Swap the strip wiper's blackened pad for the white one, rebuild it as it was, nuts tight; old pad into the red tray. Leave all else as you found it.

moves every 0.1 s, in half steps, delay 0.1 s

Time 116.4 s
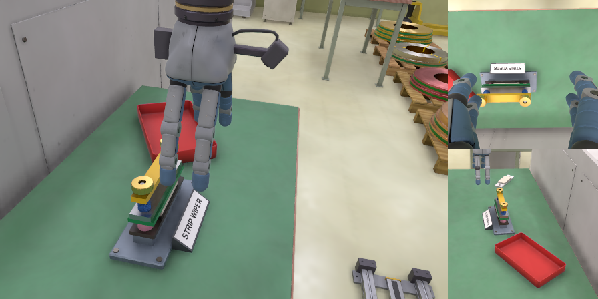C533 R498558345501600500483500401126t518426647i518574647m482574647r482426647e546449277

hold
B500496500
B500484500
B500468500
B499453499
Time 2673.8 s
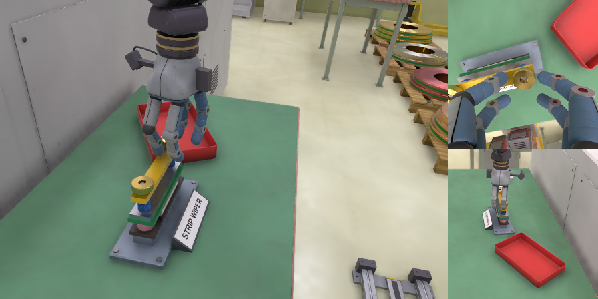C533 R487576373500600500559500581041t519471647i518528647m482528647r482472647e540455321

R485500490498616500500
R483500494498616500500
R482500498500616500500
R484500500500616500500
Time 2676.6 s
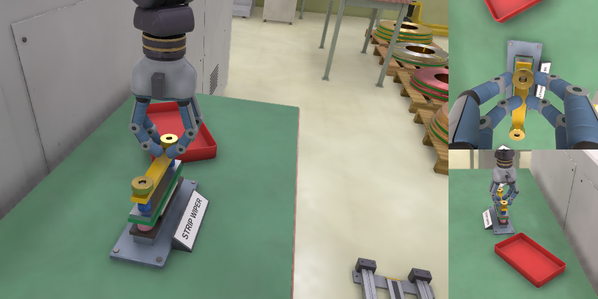C533 R484576371500600500599500514025t519480647i518521647m482512644r482489644e539455321

R517500506500380500500t500506498i500492498m500502501r500498501
R516500512500380500500t500509497i500487496m500497499r500503499
R512500515500382502500t500512496i500482494m500491497r500509497
R508500515502382502500
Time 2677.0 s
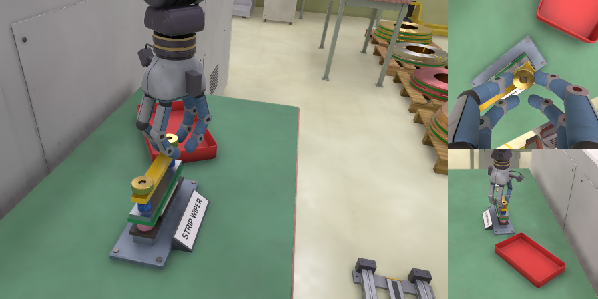C533 R487576374500600500556500583024t519480647i518521647m482512644r482489644e540455322

R508500515502382500500m500495498
R504498518502380500500t499509497i500486496m500501500r500499500
R498500518500380500500t499507498i500489497m500504502r500495502
R498500516500380500500t499505498i500492497m500506502r500493502
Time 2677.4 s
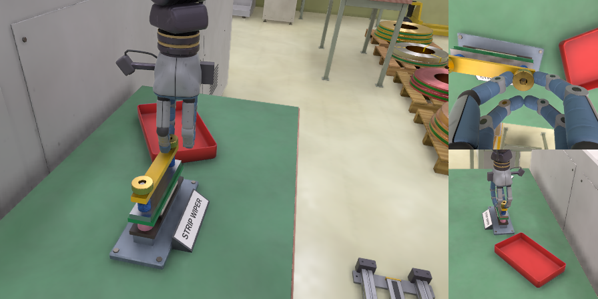C533 R487576376500600500488500599024t520481647i518521647m482508643r482493642e540455323

R492500515502382500500t499504499i500493498m500507503r500493503
R489500513502382500500t499504499i501495498m500506502r500494502
R485500512502380500500i501493498m500503501r500497501
R483500508500380500500t499506498i501491497m500499499r500501499
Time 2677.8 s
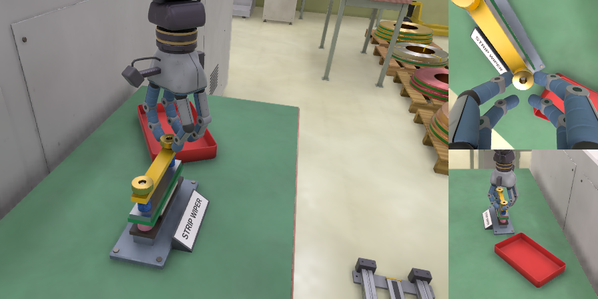C533 R485576379500600500413500549025t519480647i518521647m482516645r482485645e538457325

R483498506502382500500t499508497i501489496m500496498r500504498
R482500500500382500500t500509497i501488496m500495498r500505498
R482500498502382502500t500510496i501487496m500495498r500506498
R481500496500382502500t500512496i501486496m500495498r500506498
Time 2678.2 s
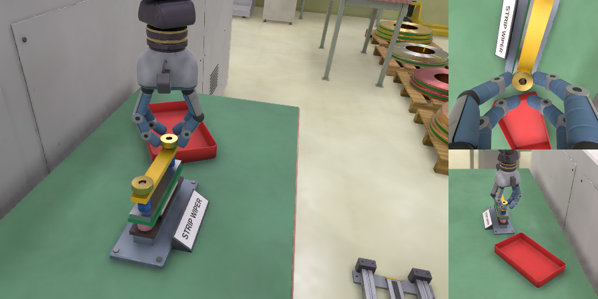C533 R482576380500600500402500480024t519480647i518520646m482512644r482488644e537458326

R485498490502380500500i501486496r500504499
R485500490502380500500t498511497i501487496m500498500r500501500
R488500485502380500500t498510497i501488496m500501501r500498501
R490500485500382502500t498508497i501491497m500504501r500496501
